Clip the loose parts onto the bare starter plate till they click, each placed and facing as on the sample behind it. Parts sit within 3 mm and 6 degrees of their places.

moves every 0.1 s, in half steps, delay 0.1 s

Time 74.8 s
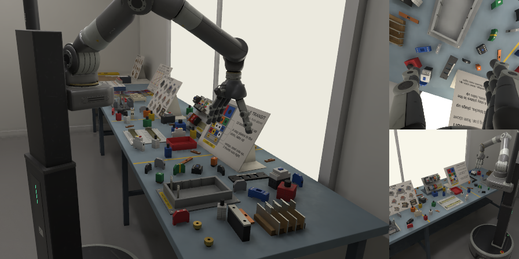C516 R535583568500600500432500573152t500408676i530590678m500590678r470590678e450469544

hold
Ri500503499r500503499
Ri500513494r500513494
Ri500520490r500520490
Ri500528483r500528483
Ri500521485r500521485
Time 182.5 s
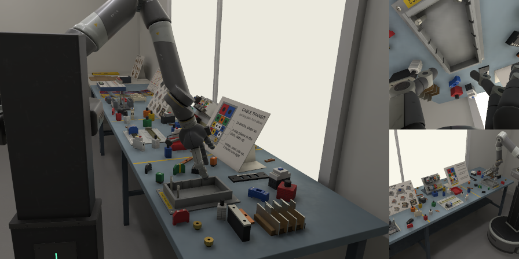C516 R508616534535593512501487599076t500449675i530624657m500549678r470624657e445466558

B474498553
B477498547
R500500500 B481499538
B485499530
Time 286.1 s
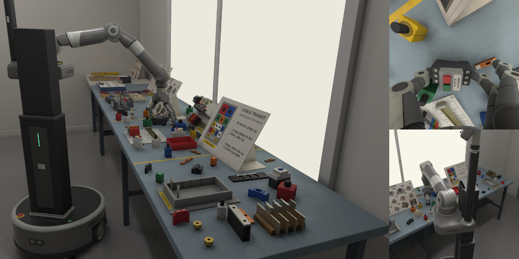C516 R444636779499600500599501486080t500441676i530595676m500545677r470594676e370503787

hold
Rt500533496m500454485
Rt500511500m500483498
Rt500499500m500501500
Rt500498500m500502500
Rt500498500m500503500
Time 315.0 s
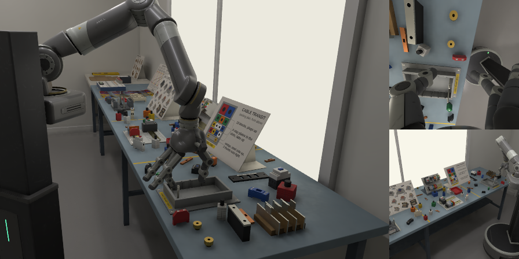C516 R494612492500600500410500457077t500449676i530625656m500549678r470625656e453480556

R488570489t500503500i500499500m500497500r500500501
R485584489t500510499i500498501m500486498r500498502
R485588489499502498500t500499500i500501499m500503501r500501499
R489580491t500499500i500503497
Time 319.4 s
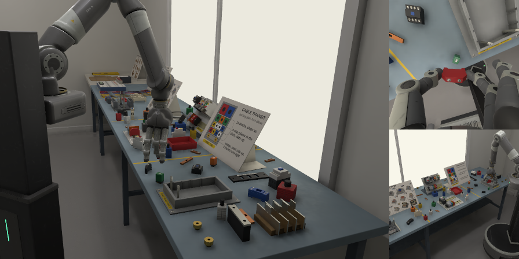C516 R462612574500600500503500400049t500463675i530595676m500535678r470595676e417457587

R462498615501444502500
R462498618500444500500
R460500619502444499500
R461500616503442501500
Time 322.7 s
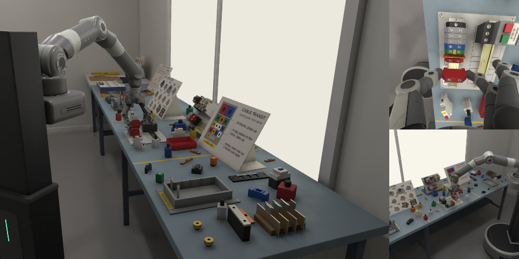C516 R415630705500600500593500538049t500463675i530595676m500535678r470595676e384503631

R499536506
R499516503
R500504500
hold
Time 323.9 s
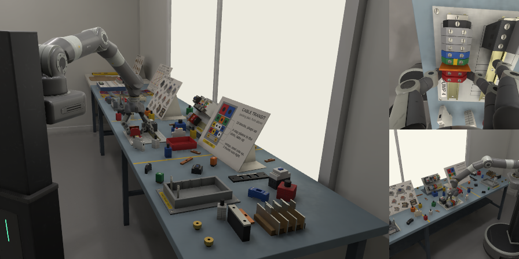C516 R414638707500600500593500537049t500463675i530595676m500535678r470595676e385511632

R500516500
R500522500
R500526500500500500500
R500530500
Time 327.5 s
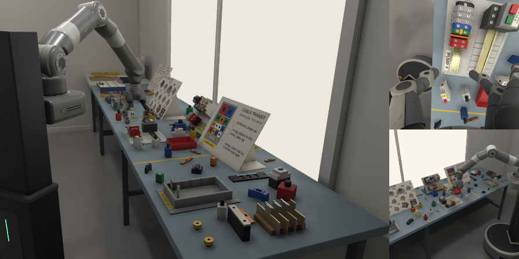C516 R421617686500600502587499550071t500452676i530624657m500546678r470620661e388478620

R533500388498476501500r500503497
R534500387498474501500r500503497
R534500387497472499500r500503497
R534500387497472499500r500507494
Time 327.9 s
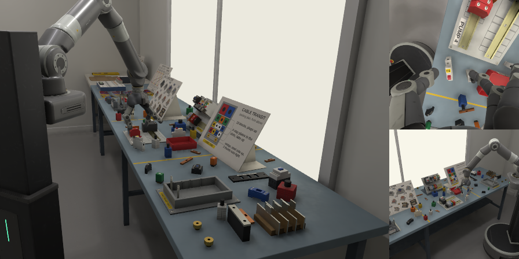C516 R428617661500600501575499566071t500452676i530624657m500546678r470618663e398467609

R534500387498472501500
R534500387498472501500r500508493
R534500387497472499500r500503497
R533500388497474499500
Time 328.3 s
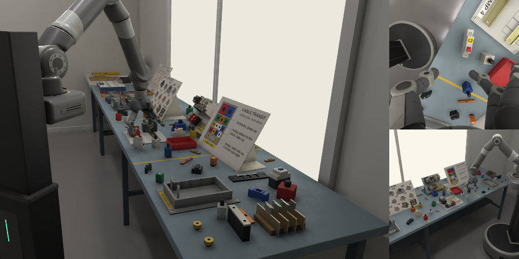C516 R436617635500600501558499581071t500452676i530624657m500546678r470625657e408460597

R533500388498476501500
R534500387498476501500
R534500387498476501500
R533506388497480499500
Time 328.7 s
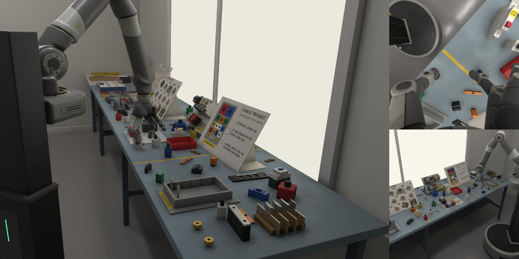C516 R443617610500600500541500591071t500452676i530624657m500546678r470625657e418455582

R531518396499484498500
R525544423500488500500
R515566451498492501500
R507562478
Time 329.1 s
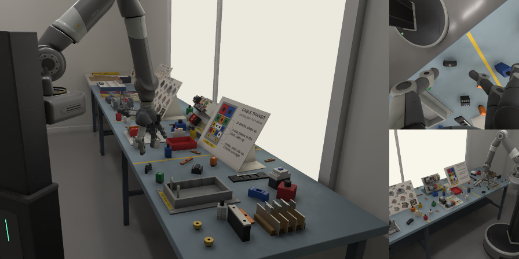C516 R449624590500600501530499596071t500452676i530624657m500546678r470625657e430461575

R501542494
R499520498
hold
hold
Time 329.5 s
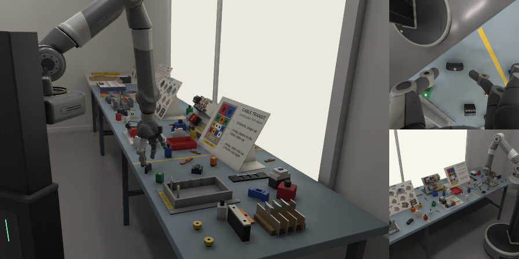C516 R450632588500600500529500596071t500452676i530624657m500546678r470625657e434466577

hold
hold
R501520502508498497500
R502538503514498495500
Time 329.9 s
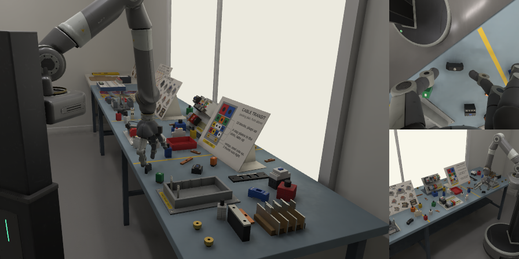C516 R450632589501600501529499596071t500452676i530624657m500546678r470625657e435467577

R502544499511500498500
R500538500
R498524501
hold
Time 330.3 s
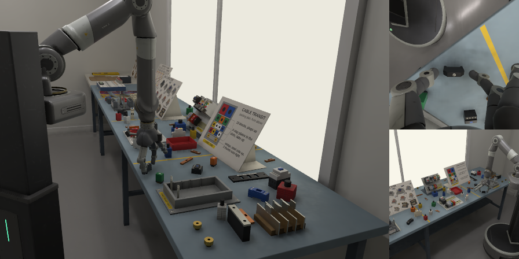C516 R450641589502600507528493596071t500452676i530624657m500546678r470625657e442474576

hold
hold
hold
Rt500504500m500496500
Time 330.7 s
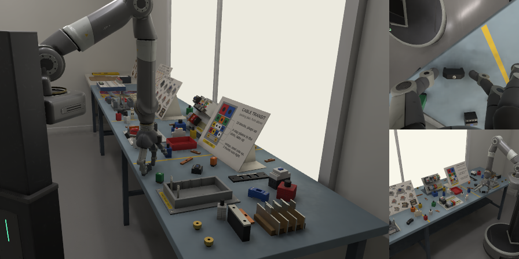C516 R450641589502600507528493596071t500452676i530624657m500546678r470625657e442474576

Rt500512500m500488500
Rt500512500m500488500
Rt500512500m500488500
Rt500505499m500493498r500499501
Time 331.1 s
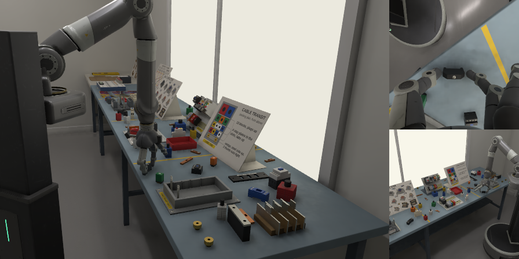C516 R450641589502600507528493596051t500461676i530624657m500536678r470625657e442474576

Rt500516496i500495504m500475492r500494505
Rt500529490i500493506m500456481r500493506
Rt500536486i500492506m500449475r500492506
Rt500535486i500492506m500452476r500492506
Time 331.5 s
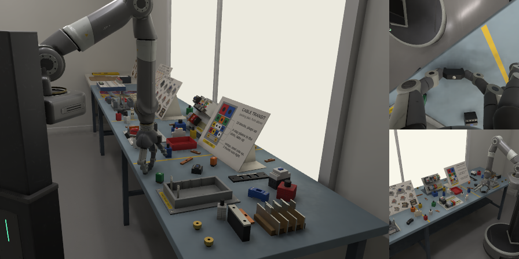C516 R450641589502600507528493596043t500465675i530619662m500531677r470619661e442474576

Rt500534487i500492506m500453477r500492506
Rt500532488i500492505m500454479r500492505
Ri500492505m500455480r500492505
Rt500531489i500492505r500492505
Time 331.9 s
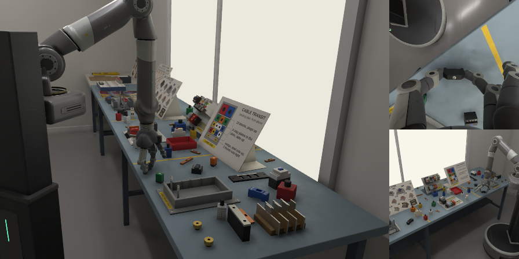C516 R450641589502600507528493596043t500465675i530609669m500531677r470609668e442474576

R500496500i500492505m500456480r500492505
R500480500t500530489i500492505m500457481r500492505
R500460500i500493503r500493504
R499432506
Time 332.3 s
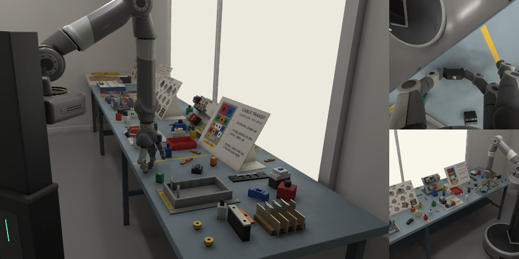C516 R450638589502600507528493596043t500465675i530600674m500531677r470600674e439470574

R494412516500504500500
R488410542500510500500i500498501
R478422571498514501500
R473448596498518501500
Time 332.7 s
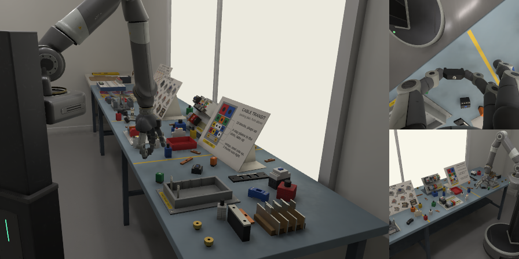C516 R447618598503600506535493594043t500465675i530595676m500531677r470597676e424455573

R468474609500522500500
R466490613501524502500
R466498613501526502500
R467500612500528500500
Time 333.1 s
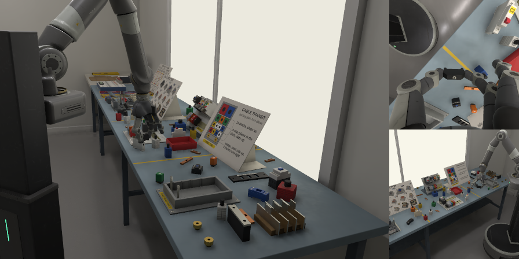C516 R441614619503600506549493587043t500465675i530595676m500531677r470597676e412455588

R467500615500528500500
R465500616500528500500
R466500613500528500500
R466498613502528499500
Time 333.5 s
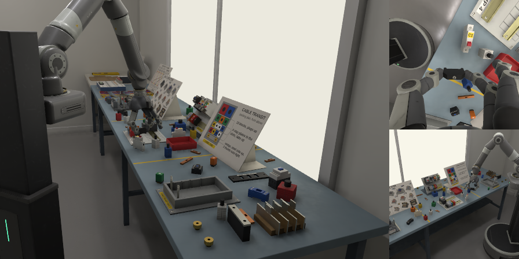C516 R433614645504600504567494574043t500465675i530595676m500531677r470597676e399461603

R466498613502528499500
R467500612500528500500
R467500612502526499500
R467502612502524499500
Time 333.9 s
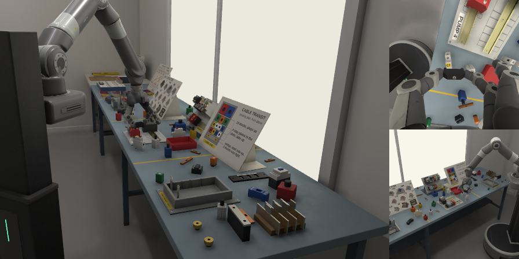C516 R426614670505600503582494557043t500465675i530595676m500531677r470597676e387471616

R466508610502522499500
R470530605502520499500
R472552594503516501500
R480572567503512501500
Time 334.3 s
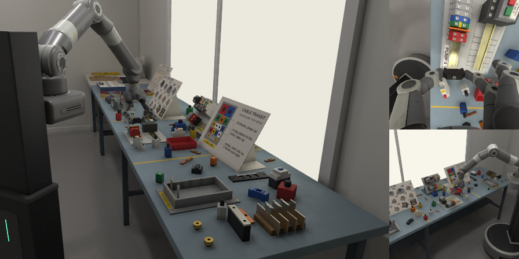C516 R419619694506600502590494542043t500465675i530595676m500531677r470597676e380489627

R488578540
R494566519
R498544508503500501500
R501522502
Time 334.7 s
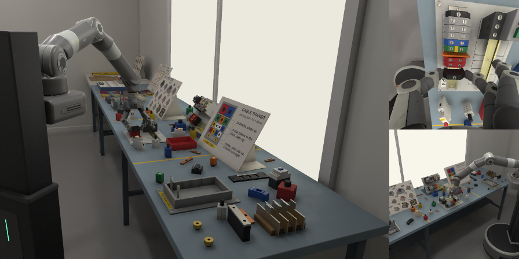C516 R416634703506600502592494539043t500465675i530595676m500531677r470597676e381503631

hold
R502500499
hold
hold
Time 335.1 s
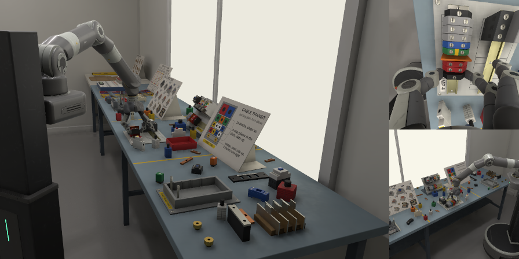C516 R416635703505600503592494538043t500465675i530595676m500531677r470597676e381504631

R503508501
R503516501501500497500
R501518502
R498514501
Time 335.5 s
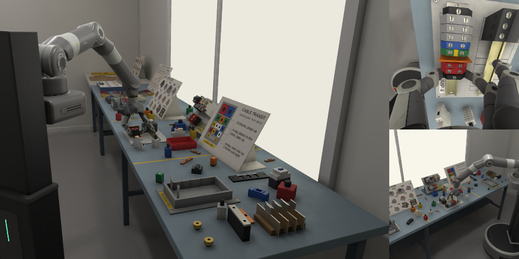C516 R416639703507600503592493538043t500465675i530595676m500531677r470597676e381506632

R500510500
R501514502
R503516501
R502522499
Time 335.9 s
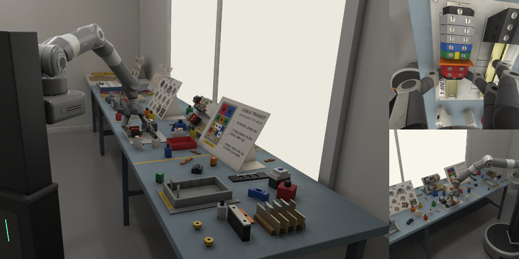C516 R416640703507600503592493538043t500465675i530595676m500531677r470597676e381507632

R502526499
R502530499t500530489m500455480r500499500
R502530499
Rt500531489m500454479r500499500
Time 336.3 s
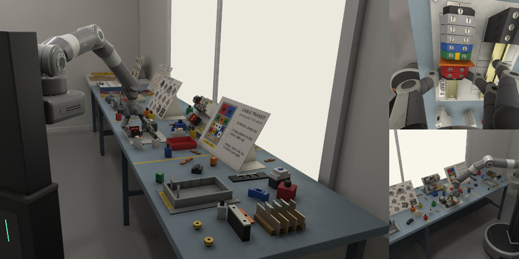C516 R416640703506600503592493538042t500466674i530595676m500531677r470595676e381508632

Rt500533489m500452478r500499500
Rt500533488m500451477
hold
R503518501
R503508501
R502500499
R502494499
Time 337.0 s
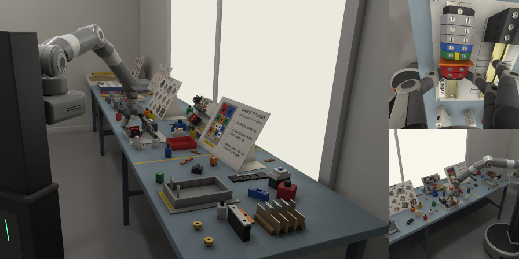C516 R416640703506600503592493538043t500465674i530595676m500531677r470595676e381507632

R503494501
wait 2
R503496501t500517495m500474491
R502498499t500501500m500499500
R502500499t500499500m500501500
Rt500498500m500502500
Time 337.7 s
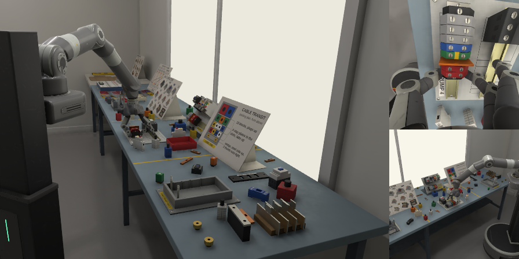C516 R416640703507600503592493538047t500463675i530595676m500533678r470595676e381507632

Rt500497500m500503500
Rt500494500i500509496m500508500r500509496
R500500500t500492500i500519490m500508500r500517491
Rt500495500i500519489r500517490
Rt500498501i500514490r500516489
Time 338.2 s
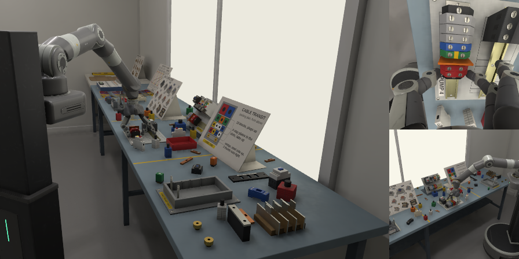C516 R416640703507600503592493538060t500457675i530608670m500540678r470606670e381507632

Ri500510492r500514489
Ri500510492r500511492
Rr500507495
Ri500504496
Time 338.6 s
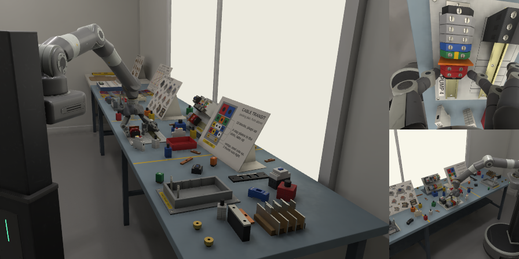C516 R416640703507600503592493538063t500456676i530622659m500542678r470623658e381507632

hold
Ri500501499
Ri500503497r500502498
R499490498t500492500i500503497m500509501r500502498
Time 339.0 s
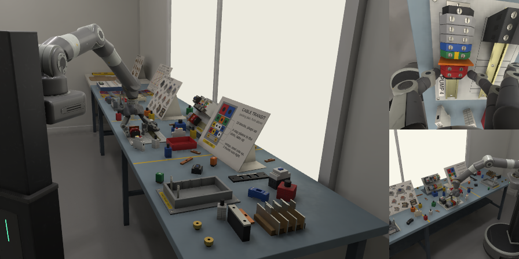C516 R416640703507600503592493538063t500456676i530621660m500542678r470623658e381507632

R499468498t500483500i500505496m500517501
R505440497m500516500
R512412489i500505496
R529406471498498501500
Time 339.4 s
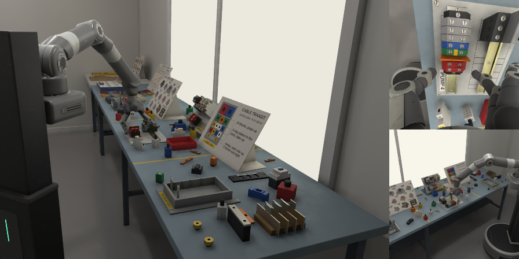C516 R417630703507600503592493538092t500442676i530623659m500557678r470623659e380497630

R550418446r500503497
R570446425499496503500
R581474413499494503500t500499500
R588494409498494501500
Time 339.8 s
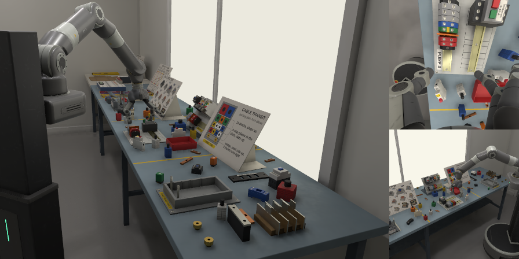C516 R429615689506600504591493541097t500439676i530625657m500559678r470623659e388480621

R588500409498496501500
R585500408497494502500
R586500410498494501500
R586502410498494501500
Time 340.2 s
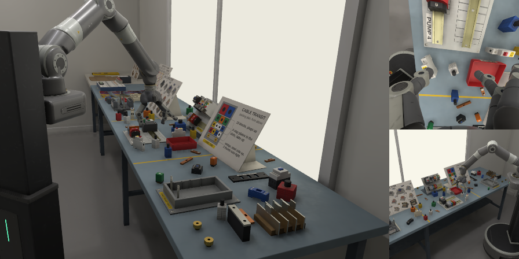C516 R448614669505600503589495545097t500439676i530625657m500559678r470622659e402474613

R586500410498492501500
R587500407498492501500
R585500408498492501500
R586500410498492501500
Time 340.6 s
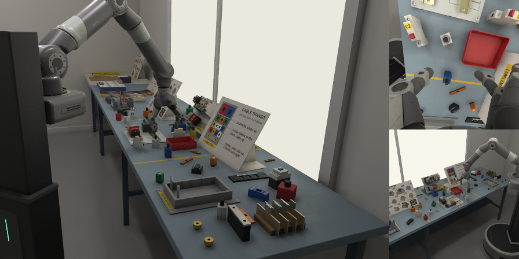C516 R470615646503600502586496552097t500439676i530625657m500559678r470622659e416472603

R586500410498492501500
R586500410498494501500
R586500410498494501500
R587500407498492501500
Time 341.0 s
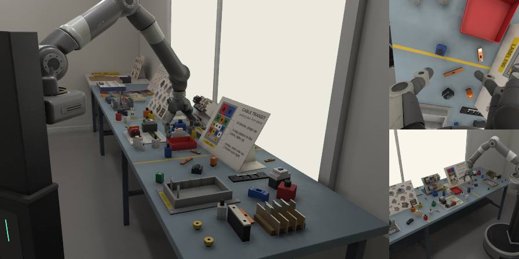C516 R489615626502600502582497557097t500439676i530625657m500559678r470622659e429473592

R585500408501492502500
R586500410500492500500
R586500410498492501500
R586500410498494501500
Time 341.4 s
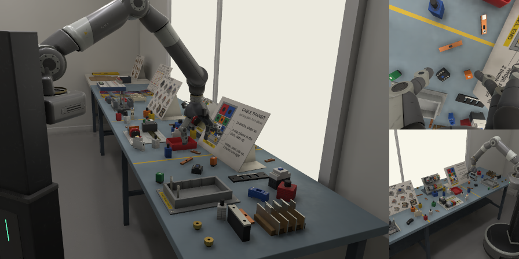C516 R506615608501600501579498561097t500439676i530625657m500559678r470622659e442477580

R585502408500494500500
R585500408500494500500
R585500408498494501500
R586500410499494498500
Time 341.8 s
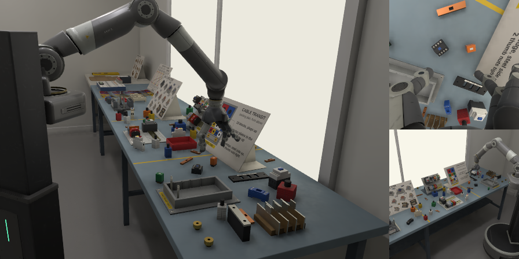C516 R525615587500600501576500565097t500439676i530625657m500559678r470622659e452485568

R586502410499494498500
R583500412
R576500419500496500500
R561500434
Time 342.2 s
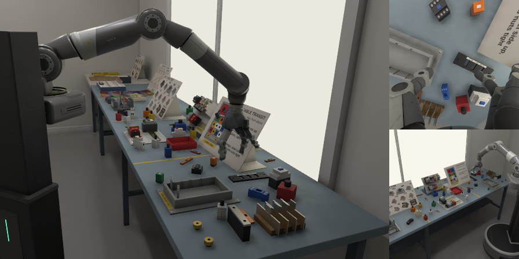C516 R544615567499600500573500568097t500439676i530625657m500559678r470622659e460498556

R543500453499498498500
R525500476
R509500492
R502500499
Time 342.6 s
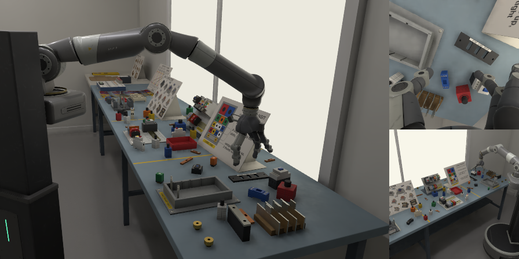C516 R552615559499600500572501569097t500439676i530625657m500559678r470622659e463505552

hold
hold
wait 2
R501500502
hold
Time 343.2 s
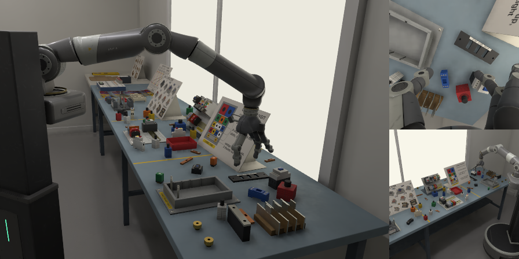C516 R552615558500600500572500569097t500439676i530625657m500559678r470622659e463505552

hold
R500498500
hold
hold
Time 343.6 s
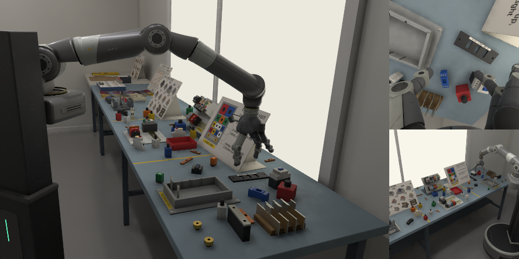C516 R553615559500600500572500569097t500439676i530625657m500559678r470622659e463505552

B507500496
B518500489
B531499480
B542499473
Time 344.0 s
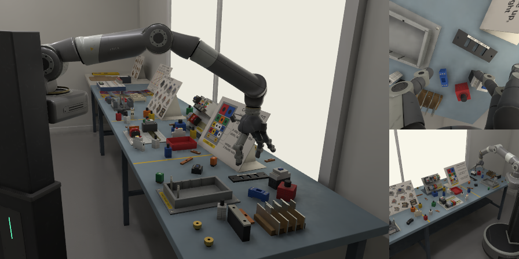C516 R557615559500600500574500567097t500439676i530625657m500559678r470622659e467505556

R502502499 B551499469
B557498466
B561498462
B562498462
